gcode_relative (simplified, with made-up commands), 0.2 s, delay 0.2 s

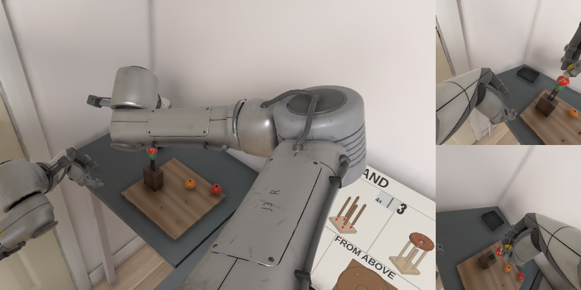R 675 55 183, 0 -1 -100, 98 17 0, 7, tips 17 39 133, 26 62 135, 7 63 134, -11 44 65. L 585 152 90, 46 -48 -74, -72 -70 0, 15, tips 15 -29 135, 17 -72 135, 7 -47 80, -11 -44 71. Base. Camera 128 -263 737, 72 20 -67, 35 -93 10

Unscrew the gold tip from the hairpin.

T1 G91 G1 X0.1 Y-0.5 Z-0.5 A0.0 B0.0 C18.0 S0.0
T1 M100 (ring) 0.0 0.6 -1.0
